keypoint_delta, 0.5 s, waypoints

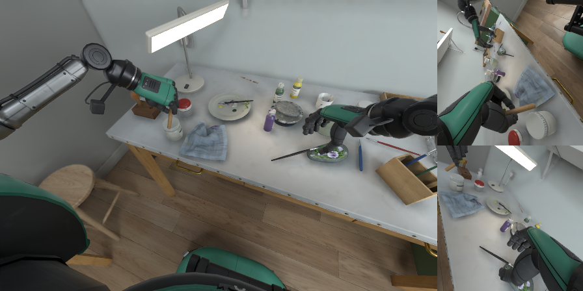R 238 360 281, -10 99 3, -26 -6 96, 50, tips 15 14 124, 21 79 125, 4 79 125, -12 80 122, -27 82 109. L -167 355 410, 2 92 39, -98 -6 18, 2, tips 15 -33 124, 17 -55 126, 7 -45 63, -10 -43 56, -22 -42 51. Base. Camera 506, -4 80 60, 100 5 0

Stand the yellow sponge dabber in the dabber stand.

R500500500500500505502501496t500500500i500500500m500501500r500500500l500500500 L372529542510441582502439588t501489496i501511496m500500500r500500500l500500500 B500500500
